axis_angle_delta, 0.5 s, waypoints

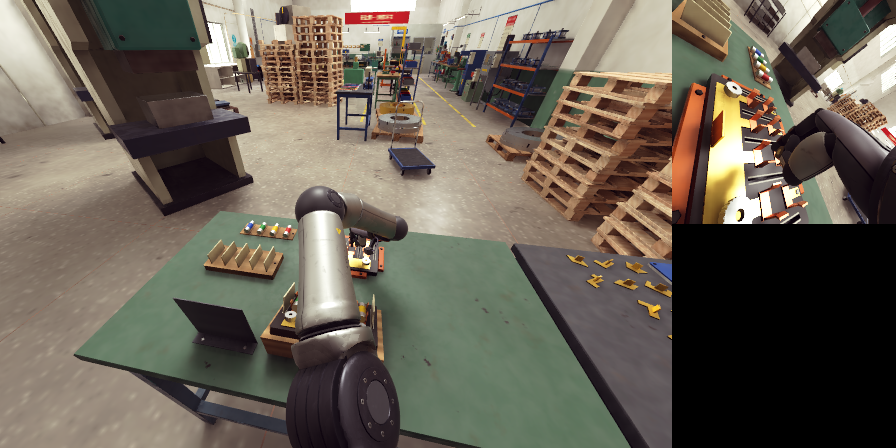R 106 -666 914, 23 -10 -97, 74 -63 24, 0, tips 18 37 67, 15 40 105, 5 36 63, -8 34 56. Base. Head -80 38. Camera 64 -88 1458, 14 -78 -62, -98 -17 0

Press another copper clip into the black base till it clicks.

position: -5.4 -0.1 -0.7; thumb: 0.0 0.0 0.0; index: 0.0 0.1 0.1; middle: 0.0 0.0 0.0; ring: 0.0 0.0 0.0
base: 0.0 0.0 0.0
